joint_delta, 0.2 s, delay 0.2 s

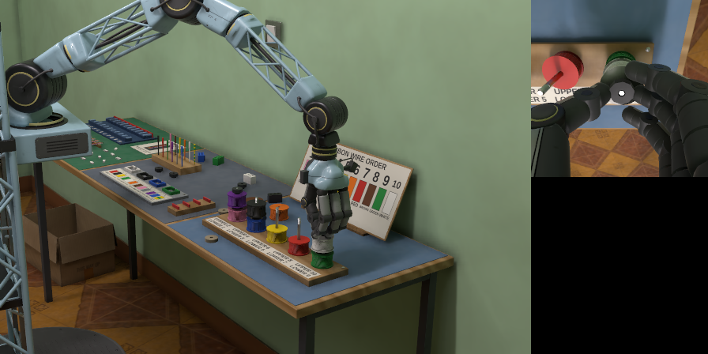R joints 40 57 -19 73 20 53 24, 588 -632 119, 0 0 -100, 7 -100 0, 23, tips 0 -21 175, 30 14 176, 0 25 179, -30 15 177. Torso joints 523. Base. Camera -384 -2140 821, 45 84 -31, 88 -47 1

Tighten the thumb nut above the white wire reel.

R447518407501597518882485t500506498i500501500m500490497r500501500 B500500500
